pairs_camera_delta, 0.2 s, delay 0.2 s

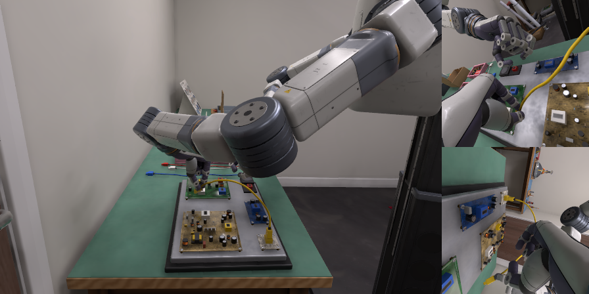R 37 77 797, -78 60 -16, 40 29 -87, 12, tips 17 28 106, 18 66 108, 7 44 74, -10 40 66, -21 39 60. L -57 105 786, 7 93 37, -76 29 -59, 0, tips 15 -38 125, 16 -54 126, 6 -44 67, -10 -42 60, -22 -41 54. Base. Camera 442, 3 -95 -30

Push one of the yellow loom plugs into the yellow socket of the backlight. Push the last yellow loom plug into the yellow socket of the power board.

R: position x=+0 y=+0 z=+0 grip=+1 thumb thumb_x=+0 thumb_y=+0 thumb_z=+0 middle middle_x=+0 middle_y=+0 middle_z=+0 ring ring_x=+0 ring_y=+0 ring_z=+0 little little_x=-1 little_y=+0 little_z=-1 | L: position x=+36 y=-9 z=-60 rotation rx=-13.4 ry=-20.2 rz=-30.9 thumb thumb_x=+0 thumb_y=-10 thumb_z=-3 index index_x=+1 index_y=+9 index_z=-3 middle middle_x=+0 middle_y=+0 middle_z=+0 ring ring_x=+0 ring_y=+0 ring_z=+0 little little_x=+0 little_y=+0 little_z=+0 | base forward=+0 left=+0 turn_left=+0.0
